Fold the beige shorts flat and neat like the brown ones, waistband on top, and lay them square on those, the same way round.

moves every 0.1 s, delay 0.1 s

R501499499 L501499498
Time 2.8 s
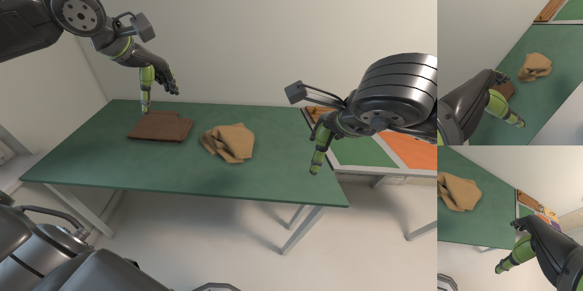C543 R554573322500600500541500591096t515488623i521606624m504606625r487607622l472604602e609541261 L460555352500600499459499409096t515512623i521394624m504394625r487393622l472396602e386524291 E525542

B504499504
R500499498 B513497514
L501499501 B526495528
B538493541
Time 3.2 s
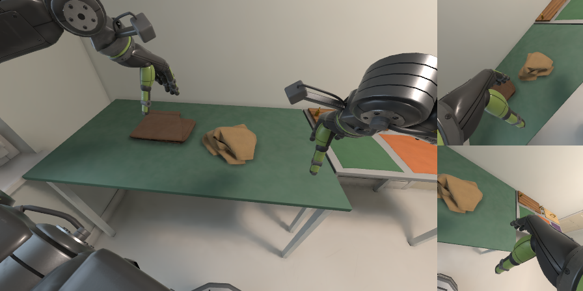C542 R554572322500600500541500591096t515488623i521606624m504606625r487607622l472604602e610541260 L460555352501600499459500409096t515512623i521394624m504394625r487393622l472396602e387524292 E525542

B546492551
B551491556
B554490559
B551491555
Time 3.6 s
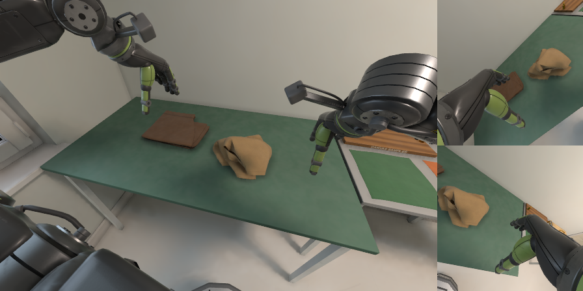C543 R554573322500600500541500591096t515488623i521606624m504606625r487607622l472604602e608541256 L459555352500600499459499409096t515512623i521394624m504394625r487393622l472396602e385524291 E525542

B546492550
B538493542
B527495530
B514498515
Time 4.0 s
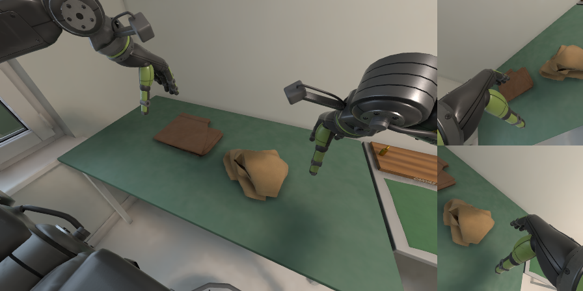C543 R553573321500600500541501591096t515488623i521606624m504606625r487607622l472604602e608541257 L459555351500600499459499409096t515512623i521394624m504394625r487393622l472396602e384524289 E525542

hold
hold
L500498497
hold
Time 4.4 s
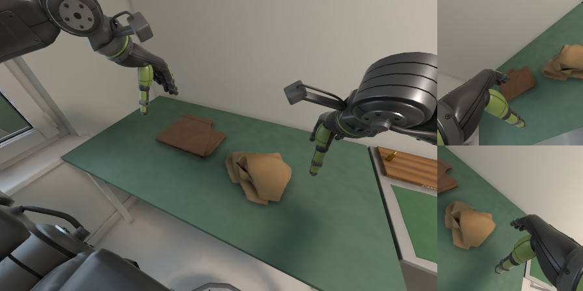C543 R553572321500600500541500591096t515488623i521606624m504606625r487607622l472604602e610541261 L459555351501600499459500409096t515512623i521394624m504394625r487393622l472396602e386525291 E525542

hold
hold
hold
hold
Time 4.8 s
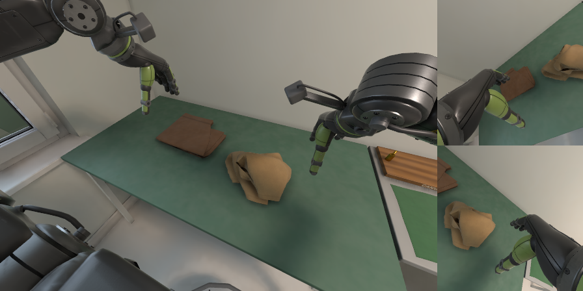C543 R554573322500600500541500591096t515488623i521606624m504606625r487607622l472604602e609541260 L460555352500600499459499409096t515512623i521394624m504394625r487393622l472396602e386524290 E525542

hold
hold
E491502
E468507
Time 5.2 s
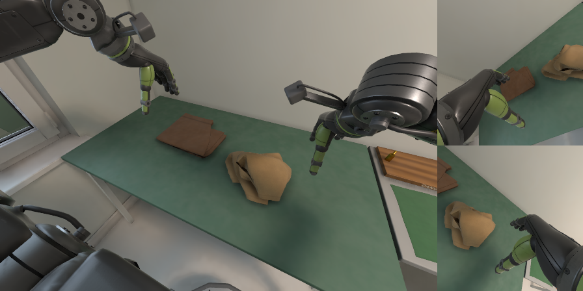C543 R554573322500600500541500591096t515488623i521606624m504606625r487607622l472604602e609541261 L459555352500600499459499409096t515512623i521394624m504394625r487393622l472396602e386524291 E525542

E439514
E418519
E416519
E436515
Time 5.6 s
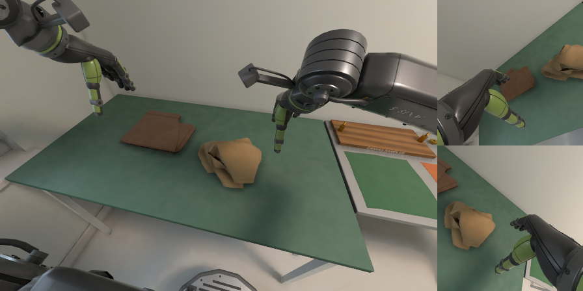C546 R528571333500600500516500599096t515488623i521606624m504606625r487607622l472604602e598540289 L430554339501600499483499401096t515512623i521394624m504394625r487393622l472396602e374523261 E510546

hold
hold
hold
hold
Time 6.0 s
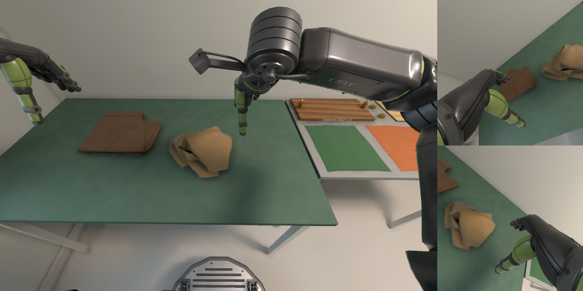C548 R510571338500600500499500600096t515488623i521606624m504606625r487607622l472604602e586539305 L412553326501600499500499400096t515512623i521394624m504394625r487393622l472396602e371522240 E500548

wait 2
R501500499t500501500i500499500m500499500r500499500l500499500
R500503500500498500500t500512501i500488501m500488500r500488500l500491505
R498508502500495500500t500512501i500486501l500492504
R497513503500493500500t500514501i500487500m500488500r500489500
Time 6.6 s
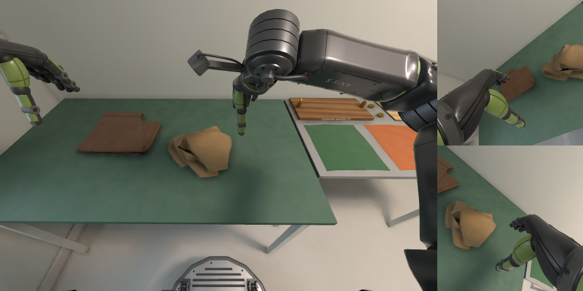C548 R510572338500600500497500600087t515495624i521597625m504599625r488599622l472599605e586540306 L412553326501600499501499400096t515512623i521394624m504394625r487393622l472396602e371522239 E500548

R496517504500491500500t500513500i500488500m500488500r500488500l501489503
R495521505500490500500t500513500i500488500m500488500r500488500l500487502
R495523505500489501500t500512500i500489500m500488500r500489500l500488501
R495524504500488501500t500504500i500495500m500495500r500495500
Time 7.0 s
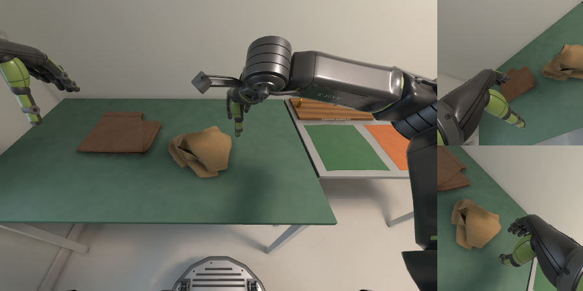C548 R507580340500600499483501598056t515512624i521581625m504584625r488584622l473582610e587545306 L412553326501600499501499400096t515512623i521394624m504394625r487393622l472396602e371522239 E500548

R495526504501487500500t500502500i500497500m500495500r500495500l500499499
R496527504501487500500t500498500i500499500m500499500r500496500l500500499
R496527503500488500500t500505499i500496499m500498499
R497527503500488500500t500503500i500499500m500498500
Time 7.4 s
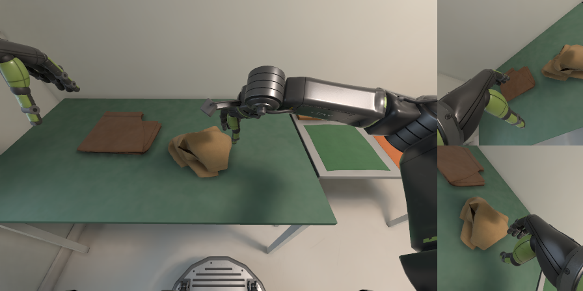C548 R505592342500600500464500593048t515514625i521577625m504578625r488578622l473579609e589552306 L412553326501600499501499400096t515512623i521394624m504394625r487393622l472396602e371522239 E500548

R497528503500488501500t500507500i500497500m500497500
R498529502500489501500t500499500i500501500m500501500
R499528501501490500500t500499500i500501500m500499500
R499529501500491500500m500500501
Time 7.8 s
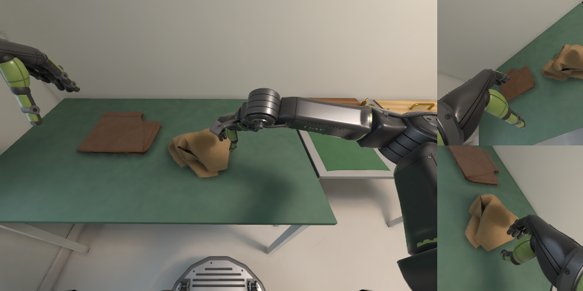C548 R503605344500600500448500585042t515519624i521575625m504577625r488577622l473579609e591560305 L412553326501600499501499400096t515512623i521394624m504394625r487393622l472396602e370522239 E500548

R499530501500492500500m500499500
R499529501500494500500
R500527500500495501500
R500521500501496501500
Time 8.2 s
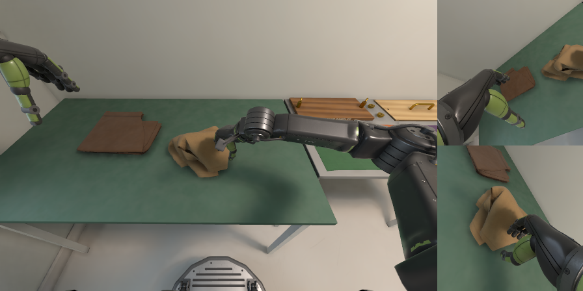C548 R502618345500600499439501579043t515518624i521576625m504576625r488577622l473579609e591567304 L412553326501600499501499400096t515512623i521394624m504394625r487393622l472396602e370522239 E500548

R501515499501497500500
R501506499500498500500
hold
hold
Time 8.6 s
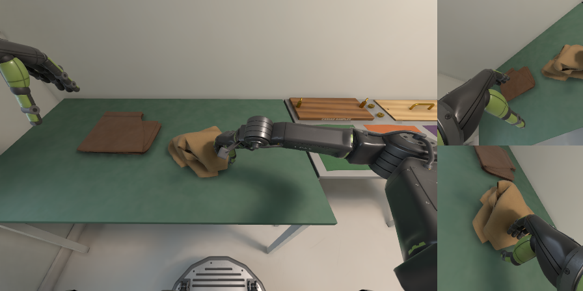C548 R502624345500600500435500576043t515518624i521576625m504576625r488577622l473579609e591570303 L412553326501600499501499400096t515512623i521394624m504394625r487393622l472396602e370522239 E500548

hold
hold
R501498499
hold
R501498499
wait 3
R501500499
R501502500
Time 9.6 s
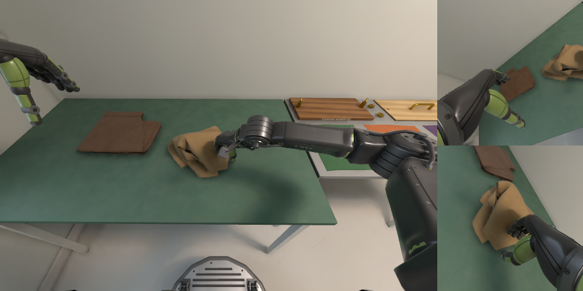C548 R502624345500600500436500576043t515518624i521576625m504576625r488577622l473579609e592570303 L412553326501600499501499400096t515512623i521394624m504394625r487393622l472396602e370522239 E500548

R500504501
R500505501
R500505500
R500504500
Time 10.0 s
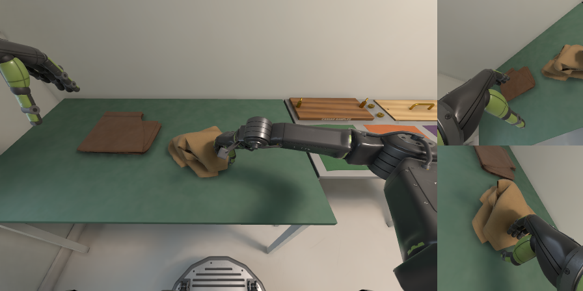C548 R502626345500600500436500577043t515518624i521576625m504576625r488577622l473579609e591571303 L412553326501600499501499400096t515512623i521394624m504394625r487393622l472396602e370522239 E500548

R500504500
R500505500
R500505500
R500505500
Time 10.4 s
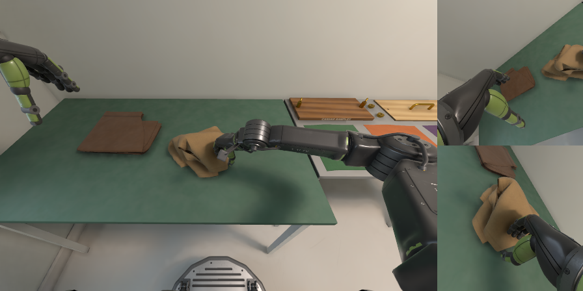C548 R502628346500600500436500576043t515518624i521576625m504576625r488577622l473579609e591572303 L412553326501600499501499400096t515512623i521394624m504394625r487393622l472396602e370522239 E500548

R500505499
R501505499
R501504499
R501504499
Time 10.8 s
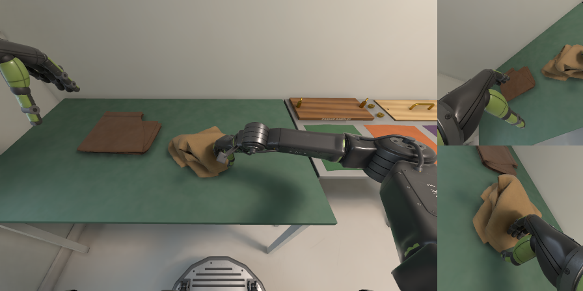C548 R501631346500600500436500577043t515518624i521576625m504576625r488577622l473579609e590574303 L412553326501600499501499400096t515512623i521394624m504394625r487393622l472396602e371522239 E500548

R501505499
R501505499m500501500
R501505499
R501505499i500501500
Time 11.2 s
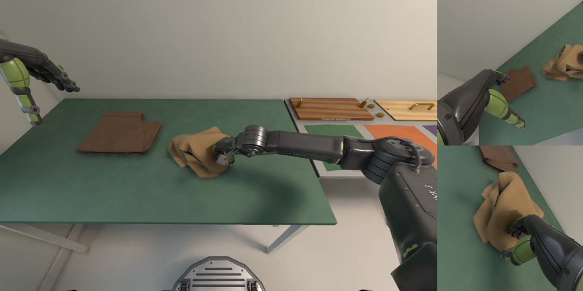C548 R501633346500600500436500576043t515518624i521576625m504576625r488577622l473579609e590575303 L412553326501600499501499400096t515512623i521394624m504394625r487393622l472396602e370522239 E500548

R501505499
R501506499
R501498499m500501501
hold
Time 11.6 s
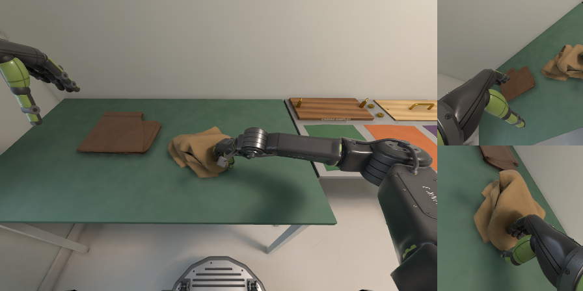C548 R501635346499600501436499577043t515518624i521576625m504576625r488577622l473579609e590576303 L412553326501600499501499400096t515512623i521394624m504394625r487393622l472396602e370522240 E500548

Ri500501501
hold
hold
Ri501501500
hold
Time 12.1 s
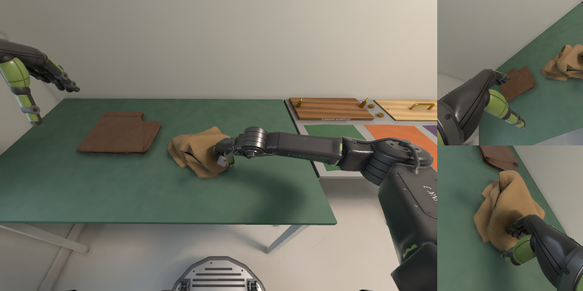C548 R501634346500600500436500577043t515518624i521576626m504576625r488577622l473579609e590575303 L412553326501600499501499400096t515512623i521394624m504394625r487393622l472396602e370522239 E500548

hold
hold
Ri500501500
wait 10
R501500500m499500500
R501501500
R501502499
Ri500501499
R501501499
Rm501500500
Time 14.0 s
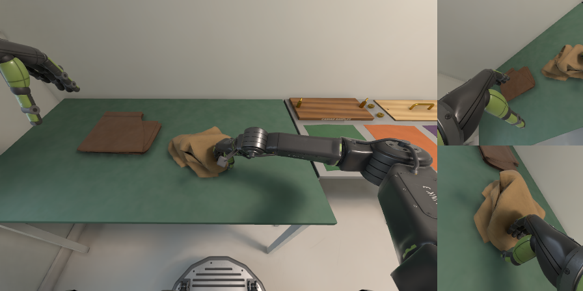C548 R501634346500600500436500576043t515518624i521576625m503576625r488577622l473579609e590576303 L412553326501600499501499400096t515512623i521394624m504394625r487393622l472396602e370522240 E500548

Rm501501500
Ri500501501
R501501499
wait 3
Rm500501501
Rt500505500i500496500m500496500r500495500l500494500
hold
R501502499i500495500m500495500r500495500l500494500
Rt500504500i500496500m500496500r500495500l500495500
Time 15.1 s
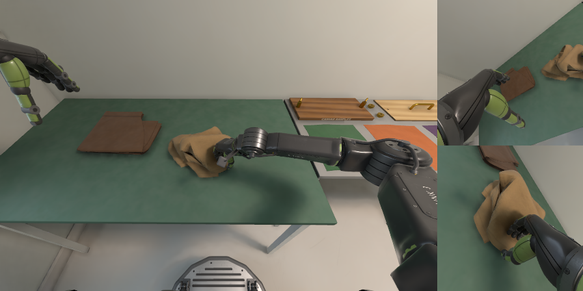C548 R501634346500600500436499577036t515521624i521573625m504573625r488573622l473574609e590576303 L412553326501600499501499400096t515512623i521394624m504394625r487393622l472396602e370522239 E500548

Rt500504500i500496500m500496500r500495500l500495500
R501502499t500504500i500496500m500496500r500495500l500495500
Rt500504500i500496500m500496500r500495500l500495500
Rt500504500i500496500m500496501r500494500l500496500
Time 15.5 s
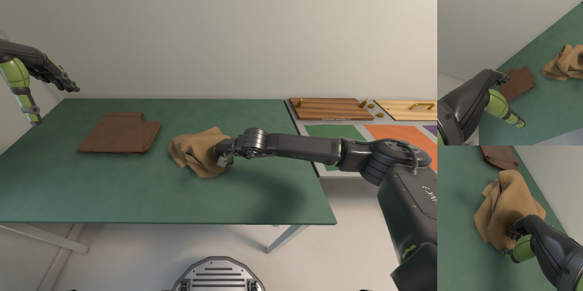C548 R501635346500600500436500577027t515525624i521568625m504567625r488567622l473568609e590576303 L412553326501600499501499400096t515512623i521394624m504394625r487393622l472396602e370522239 E500548

R502501499t500505500i500496500m500496501r500494500l500496500
R502502499t500505500i500496500m500496500r500494500l500496500
Rt500505500i500496500m500495500r500494500l500496500
Rt500505500i500496500m500495500r500494499l500496500
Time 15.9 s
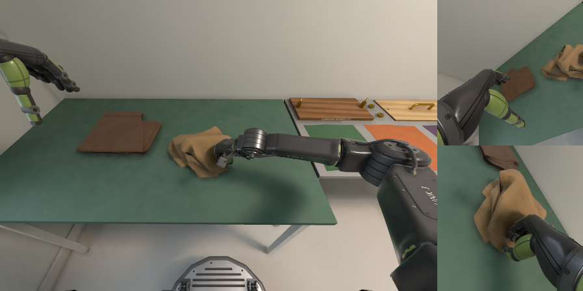C548 R501635346500600500436500576017t515531625i521563625m504562625r488560622l472562609e590576302 L412553326501600499501499400096t515512623i521394624m504394625r487393622l472396602e371522239 E500548

R501502499t500505500i500495500m500495500r500494499l500496500
Rt499506500i500495500m500495500r500494500l500496500
Rt499507500i500494500m500495500r500495500l500496500
R502502498t499508499i500494500m500495500r500494500l500496500
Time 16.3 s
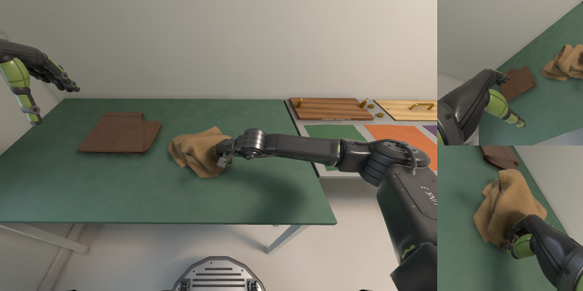C548 R501636347500600500436500576008t516534625i521559626m504556625r487554622l472557609e589576303 L412553326501600499501499400096t515512623i521394624m504394625r487393622l472396602e371522239 E500548

Rt500504499i500493500m500494500r500495499l500495500
Ri500492499m500494500l500495500
R501503499t500507498i500494498m500498499l501496500
Rt501520494i499489496m500496497
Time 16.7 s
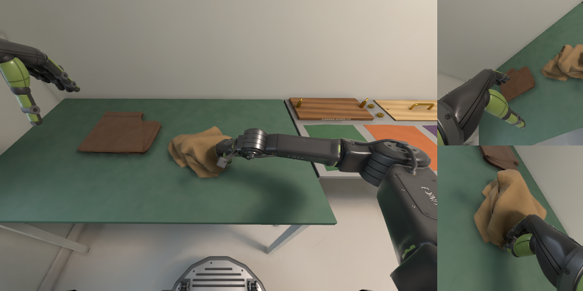C548 R501636347500600500436499577003t515535626i521555627m504551626r487548621l472551609e590576303 L412553326501600499501499400096t515512623i521394624m504394625r487393622l472396602e371522240 E500548

Rt503532488i499486494m501493496
Rt504538483i498483492m501491495
Rt504538482m501490495
hold
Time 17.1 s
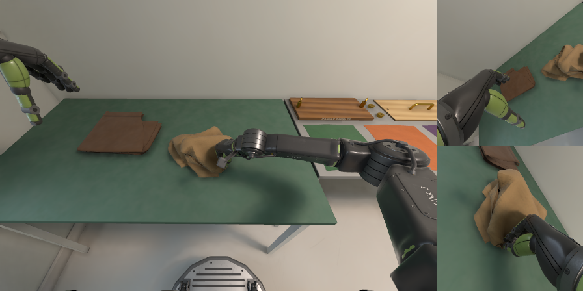C548 R501636347500600500436500576000t516537626i523550626m504551626r487547621l473549609e589576303 L412553326501600499501499400096t515512623i521394624m504394625r487393622l472396602e370522240 E500548

hold
Rt502536483
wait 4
R501502498
hold
R501503499
hold
hold
hold
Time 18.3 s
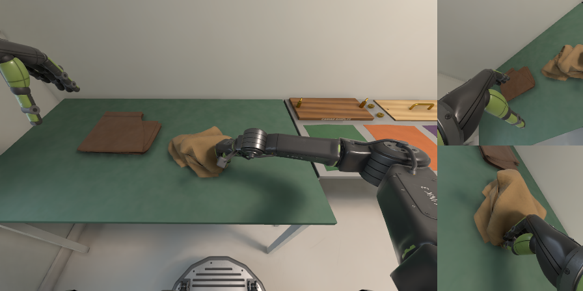C548 R501635347500600500436500577000t517540625i524552626m503550626r487547621l473549609e589576303 L412553326501600499501499400096t515512623i521394624m504394625r487393622l472396602e370522240 E500548

hold
R501502498
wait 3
R501498499
R501497499
R501495499
R501492499
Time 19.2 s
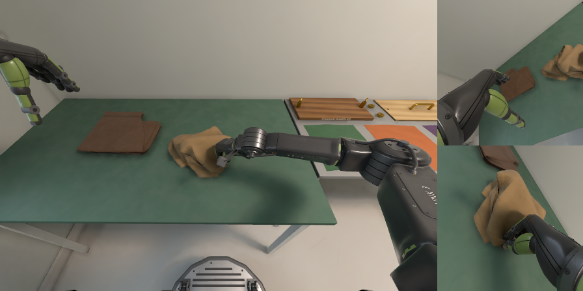C548 R501635346500600500436500577000t515544624i525553626m503548625r487547621l473549609e589576303 L412553326501600499501499400096t515512623i521394624m504394625r487393622l472396602e370522239 E500548

R501488499
R502486499t505524487
R502486499
R502487499t504516490
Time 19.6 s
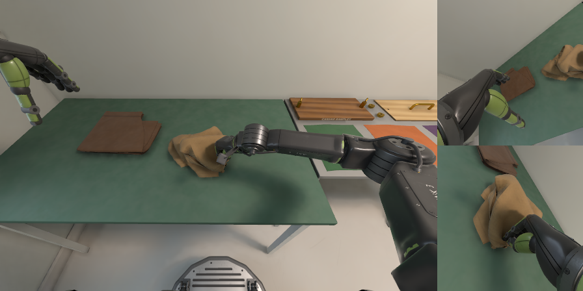C548 R501631346500600500436500577000t514556620i524549625m503549625r487547621l473549609e590574303 L412553326501600499501499400096t515512623i521394624m504394625r487393622l472396602e371522239 E500548

R503487498i496487494
R504487497
R506488497
R507488496i497486493
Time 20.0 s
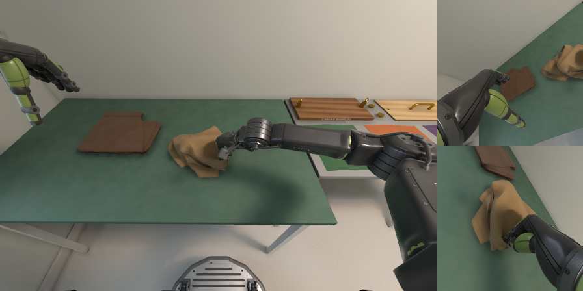C548 R502625346500600500436500577000t514557619i522548625m503549625r487547621l473549609e592571303 L412553326501600499501499400096t515512623i521394624m504394625r487393622l472396602e371522239 E500548

R507489496
R507490497
R506492497
R504495497
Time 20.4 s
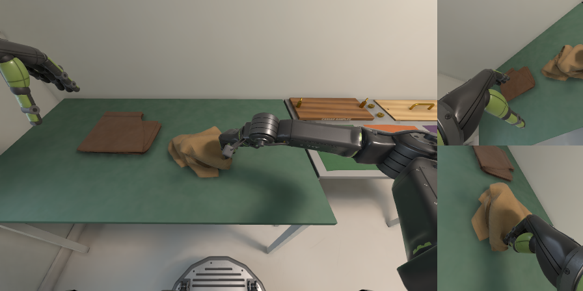C548 R505621344500600500436500576000t513557619i522547624m503549625r487547621l473549609e594568301 L412553326501600499501499400096t515512623i521394624m504394625r487393622l472396602e370522239 E500548

R502497498
hold
Rt503503499i499495498m501497498r500504500l500503500
Rl500504500
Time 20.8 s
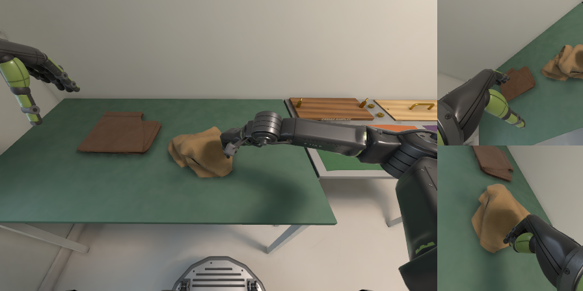C548 R506620344500600500436500576000t513557619i521547624m503549625r487547621l473549609e595568301 L412553326501600499501499400096t515512623i521394624m504394625r487393622l472396602e370522239 E500548

hold
Rt503504498i498493497
Rt502500500i499496499m501498499
Rt501495501i500498500m501499500
Rt500490502i501501500m501500500
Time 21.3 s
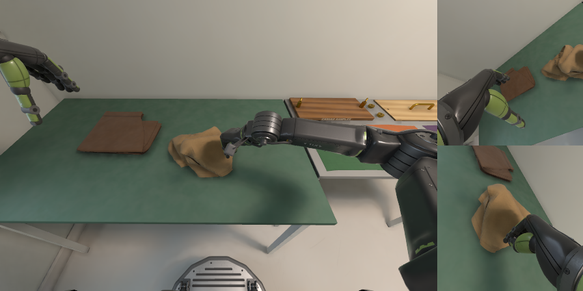C548 R506620344500600500436500576000t514556619i522549625m503550625r487551621l473553609e595568301 L412553326501600499501499400096t515512623i521394624m504394625r487393622l472396602e370522239 E500548

Rt499489502i501501500m500501500
Rt498491502
Rt498493502i501501501m500501501
Rt498494501
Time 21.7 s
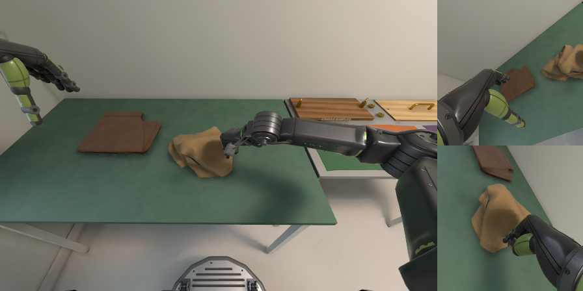C548 R506620344500600500436500576000t514553618i523548625m503548624r487551621l473553609e595568301 L412553326501600499501499400096t515512623i521394624m504394625r487393622l472396602e370522239 E500548

Rt497493501i502502501
Ri503503501m499502501
R501499500500502500500t496484503i503511503m498509502r499508502l498507502
R501499500500503500500t495468505i503528505m497529505r500520503l497518503
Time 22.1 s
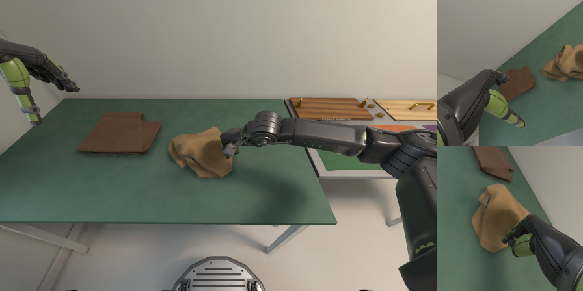C548 R506620344500600500436500577000t514552617i524546624m503548625r487552621l473553609e595568301 L412553326501600499501499400096t515512623i521394624m504394625r487393622l472396602e370522239 E500548

R501498500500504500500t495460504i504540504m500544504r499536500l498531501
R500498500500506500500t500467500i501532500m501527499r501528499l501527498
R500498501501507500500t502478500i497517499m503511497r501516498
R500498501501507500500i497505499m501505497r501507499l502510497
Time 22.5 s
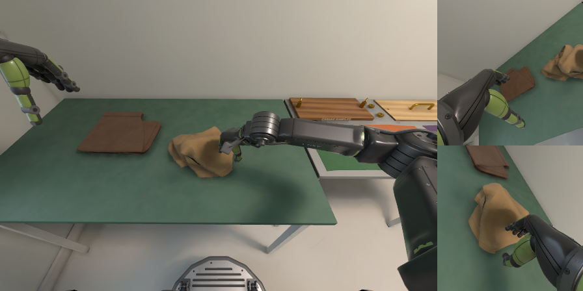C548 R506620345500600500442500582061t511510621i528586629m502586628r487587623l471586610e594568302 L412553326501600499501499400096t515512623i521394624m504394625r487393622l472396602e370522239 E500548

R500498501500508500500t502496501i497504499l501505498
R500498501500508500500i497503498m500503499l501503499
R500498502500508500500t502500501
R500499501500508500500i498501499m501500500
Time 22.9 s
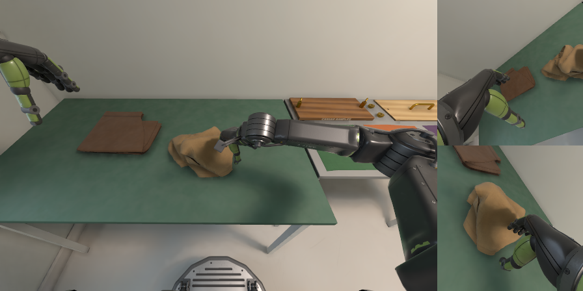C548 R505619346500600500452500588072t513503622i523591627m503591626r487591622l472593608e592568303 L412553326501600499501499400096t515512623i521394624m504394625r487393622l472396602e370522239 E500548

R501499502500508500500t501499501i499500499
R501498502500507500500
R500498501501507500500
R500499501501508500500t501500501i499500499
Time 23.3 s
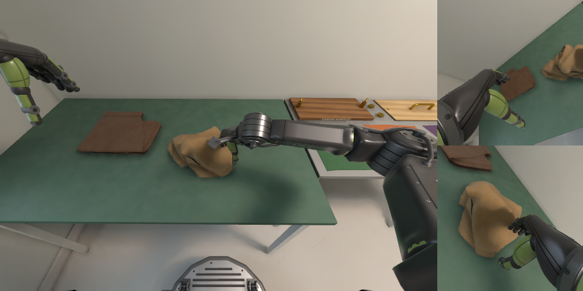C548 R505619347500600500463500593073t514503624i522591626m504591626r487591622l472593608e590569304 L412553326501600499501499400096t515512623i521394624m504394625r487393622l472396602e370522239 E500548

R500499501500508500500
R500499502500508500500
R500499502500508500500
R500500502500508500500
